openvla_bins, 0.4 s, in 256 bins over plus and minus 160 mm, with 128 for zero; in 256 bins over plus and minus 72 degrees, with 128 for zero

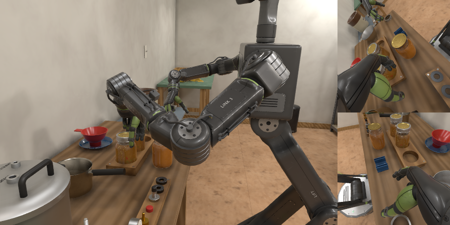R 56 13 1349, 49 87 -4, -73 38 -57, 90, tips 15 -6 124, 24 100 125, 7 99 125, -10 40 66, -22 39 59. L -114 96 911, -2 98 17, -19 17 -97, 67, tips 15 -6 125, 24 -88 125, 7 -87 125, -10 -40 66, -22 -39 60. Base. Camera 500, 1 -96 -27

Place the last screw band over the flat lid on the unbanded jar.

138 132 163 131 82 143 239 128 128 128 128 128 128 128 128 128 128 128 128 128 128 128 128 128 128 128 128 128 176 128 128 128 128 128 128 128 128 128 128 128 128 128 128 128 128 128 128
